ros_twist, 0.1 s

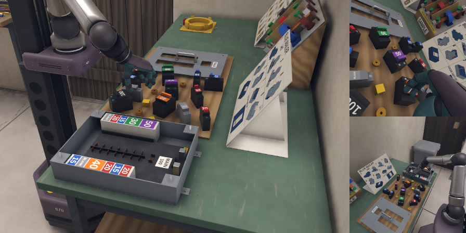R 475 -249 129, 0 0 -100, 65 76 0, 52, tips 15 15 124, 24 81 125, 6 82 125, -10 40 66, -21 39 59. Base. Camera 850 -1158 672, -22 80 -56, 96 27 1

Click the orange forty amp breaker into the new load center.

twist: {linear: {x: 0.159, y: 0.086, z: -0.013}, angular: {x: 0.01, y: 0.02, z: 0.80}}
gripper: {position: 0.058}
thumb: {thumb_x: 0.000, thumb_y: 0.000, thumb_z: 0.000}
index: {index_x: 0.000, index_y: 0.000, index_z: 0.000}
middle: {middle_x: 0.000, middle_y: 0.000, middle_z: 0.000}
ring: {ring_x: 0.000, ring_y: 0.000, ring_z: 0.000}
little: {little_x: 0.000, little_y: 0.000, little_z: 0.000}
cmd_vel: {linear: {x: 0.000, y: 0.000}, angular: {z: 0.00}}
